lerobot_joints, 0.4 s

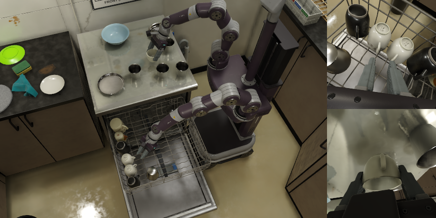R joints 26 -11 34 99 -147 -39 -59, 450 -294 933, 49 14 -86, -20 98 5, 68. L joints -9 55 51 30 -59 20 -96, 672 163 619, 57 21 -79, 39 -92 4, 26. Torso joints 526. Base. Camera 753 857 2241, -16 -50 -85, -95 31 0
{"right_j1.pos": 26.1, "right_j2.pos": -11.4, "right_j3.pos": 33.7, "right_j4.pos": 99.3, "right_j5.pos": -146.9, "right_j6.pos": -39.1, "right_j7.pos": -59.3, "right_grip.pos": 73, "left_j1.pos": -8.5, "left_j2.pos": 54.5, "left_j3.pos": 50.8, "left_j4.pos": 29.9, "left_j5.pos": -58.7, "left_j6.pos": 20.0, "left_j7.pos": -95.9, "left_grip.pos": 28, "t1.pos": 525.5, "forward.pos": 0.0, "left.pos": 0.0, "turn_left.pos": 0.0}

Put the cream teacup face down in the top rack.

{"right_j1.pos": 23.7, "right_j2.pos": -6.7, "right_j3.pos": 30.0, "right_j4.pos": 92.8, "right_j5.pos": -134.3, "right_j6.pos": -50.3, "right_j7.pos": -54.9, "right_grip.pos": 62, "left_j1.pos": -4.9, "left_j2.pos": 28.3, "left_j3.pos": 62.8, "left_j4.pos": 50.2, "left_j5.pos": -54.6, "left_j6.pos": 0.1, "left_j7.pos": -93.3, "left_grip.pos": 28, "t1.pos": 525.4, "forward.pos": -0.1, "left.pos": 0.2, "turn_left.pos": 0.0}
